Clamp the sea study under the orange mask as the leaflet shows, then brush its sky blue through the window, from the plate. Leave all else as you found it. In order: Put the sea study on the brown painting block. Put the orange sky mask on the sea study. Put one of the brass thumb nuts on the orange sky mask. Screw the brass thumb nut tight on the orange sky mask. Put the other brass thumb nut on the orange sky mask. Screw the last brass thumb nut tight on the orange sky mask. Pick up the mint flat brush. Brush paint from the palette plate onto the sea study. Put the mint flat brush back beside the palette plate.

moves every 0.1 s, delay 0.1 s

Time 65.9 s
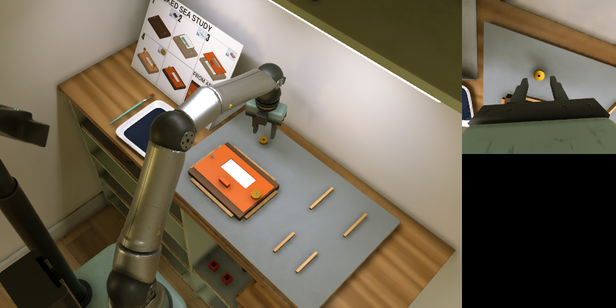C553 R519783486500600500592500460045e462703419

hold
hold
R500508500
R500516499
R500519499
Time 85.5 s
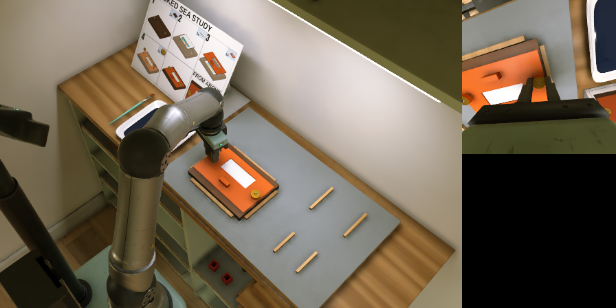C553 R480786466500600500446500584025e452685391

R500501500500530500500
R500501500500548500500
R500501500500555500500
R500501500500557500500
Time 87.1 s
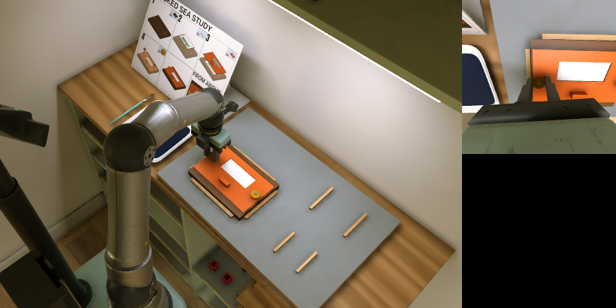C553 R480786466500600500569500428025e444685394

R500501500500556500500
R500501500500556500500e491501505
R500501500500555500500
R500501500500555500500
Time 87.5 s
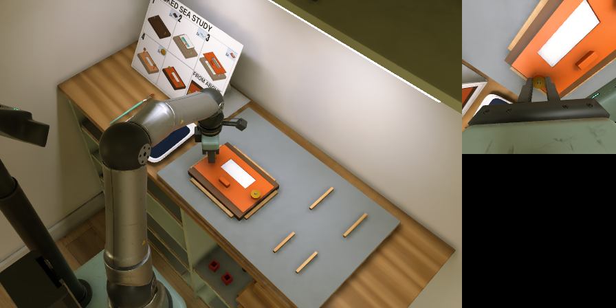C553 R480786466500600500481500402025e441685396

R500501500500556500500
R500501500500556500500
R500501500500556500500
R500501500500556500500
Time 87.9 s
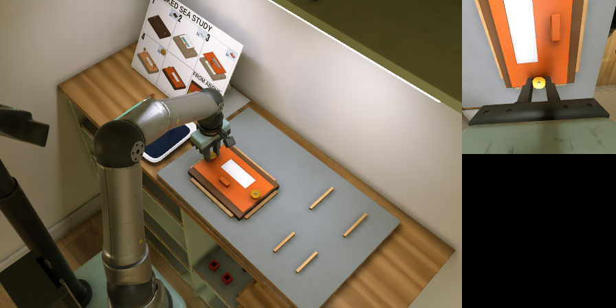C553 R480786466500600500414500448025e438686397

R500501500500556500500
R500501500500547500500
R500501500500526500500
hold
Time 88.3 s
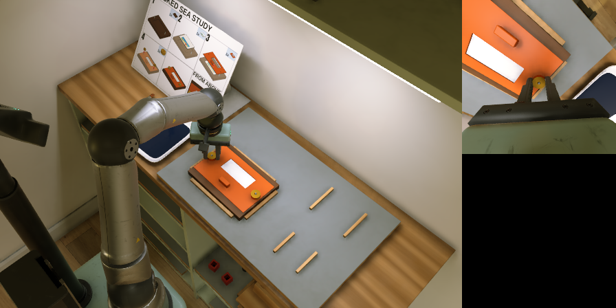C553 R480786466500600500402500519025e435686399

hold
R500500500500500500510
R500500500500500500509
R500500500500498500500
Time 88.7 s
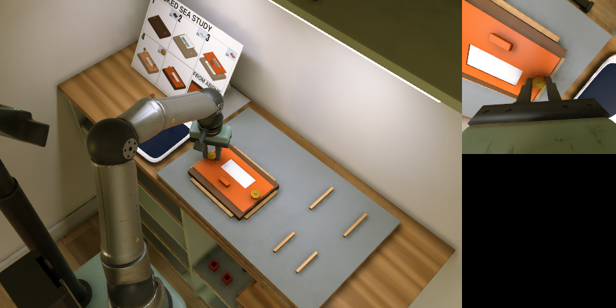C553 R480786466500600500402500522035e435686399

R500500500500480500500
R500500500500458500500
R500500500500447500500
R500500500500445500500
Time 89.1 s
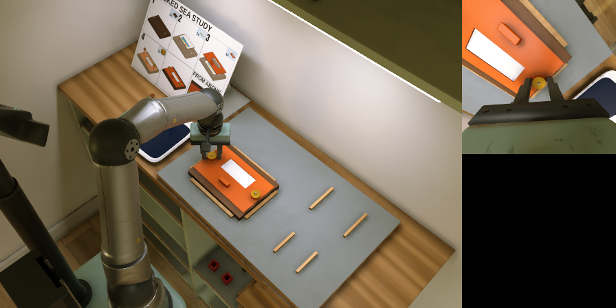C553 R480786466500600500400500490034e437686398

R500500500500445500500
R500500500500445500500
R500500500500444500500
R500500500500444500500
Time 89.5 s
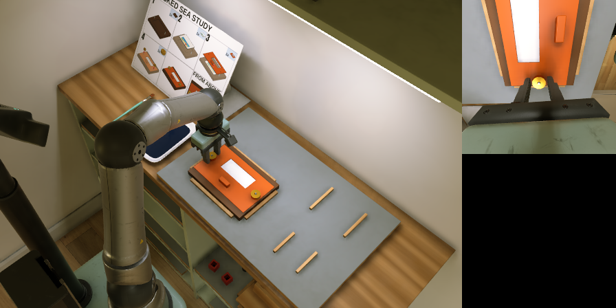C553 R480786466500600500449500414034e441685396

R500500500500445500500
R500500500499445500500
R500500500499444500500
R500500500500445500500
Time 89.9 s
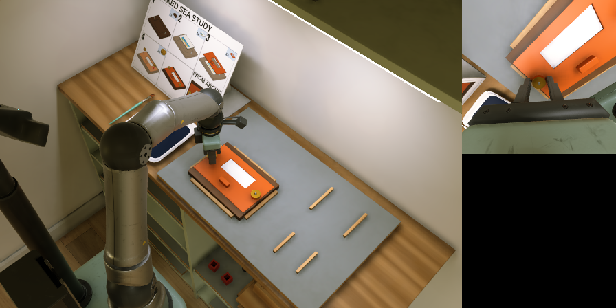C553 R480786466500600500521500402034e443685395

R500500500500445500500e502500499
R500500500500444500500
R500500501500444500500
R501500500500445500500
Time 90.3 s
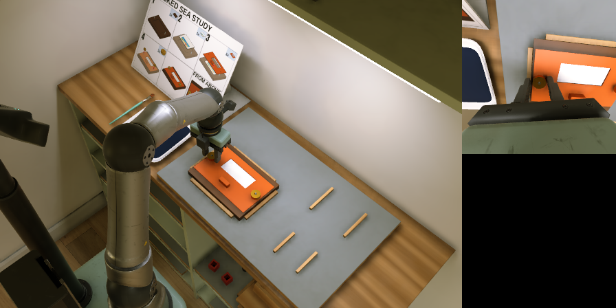C553 R480786466500600500587500451034e445685394

R500500500500445500500
R500500500500444500500
R500500500500444500500
R500500500499444500500
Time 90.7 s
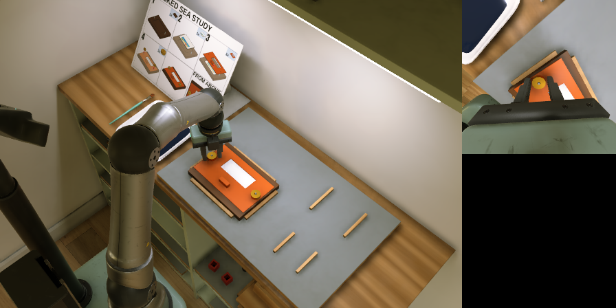C553 R480786466500600500591500542034e448685393

R500500500500444500500
R500500500500445500500
R500500499500445500500
R500500500500445500500
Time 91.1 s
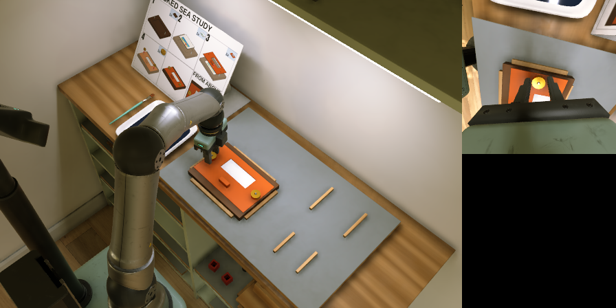C553 R480786466500600500528500596034e450685392

R500500500500445500500
R500500500500446500466
R500500500500463500500
R500500500500485500500
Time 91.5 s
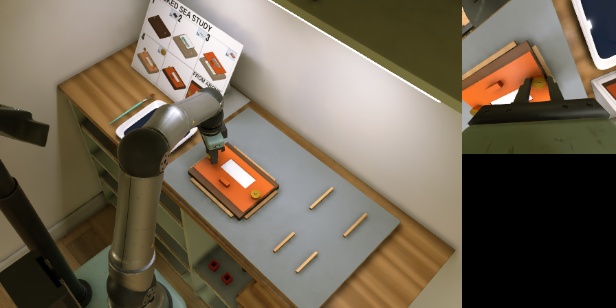C553 R480786466500600500457500590032e452685391

hold
R500500500500502500500
R500500500500520500500
R500500500500542500500
